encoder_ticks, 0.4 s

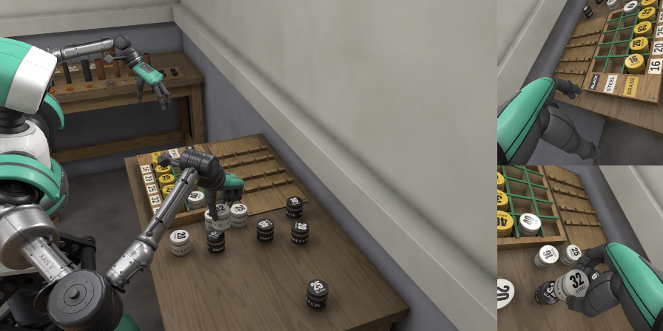R joints 72 67 -48 115 89 -73 -2, 492 -206 993, -1 -1 -100, 70 71 -1, 39, tips 15 19 125, 24 73 125, 5 73 125, -10 42 57, -22 41 51. L joints 51 103 -30 108 124 -68 -36, 426 392 1041, -2 0 -100, -71 70 1, 93, tips 15 7 124, 24 -101 126, 7 -101 125, -10 -40 66, -21 -39 60. Torso joints 211. Base. Camera 280 -1004 1642, 29 80 -54, 94 -34 -1
2871,2811,1500,3354,3055,1220,2028,39,15,19,125,24,73,125,5,73,125,-10,42,57,-22,41,51,2629,3223,1704,3274,3463,1270,1641,93,15,7,124,24,-101,126,7,-101,125,-10,-40,66,-21,-39,60,211,0,0,2048

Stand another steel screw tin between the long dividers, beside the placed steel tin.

2929,2643,1432,3399,2923,1175,2224,25,16,40,120,23,61,123,5,62,122,-11,43,56,-22,42,51,2630,3224,1703,3275,3464,1270,1640,93,15,7,124,24,-101,126,6,-101,125,-10,-40,66,-21,-39,60,211,0,0,2048
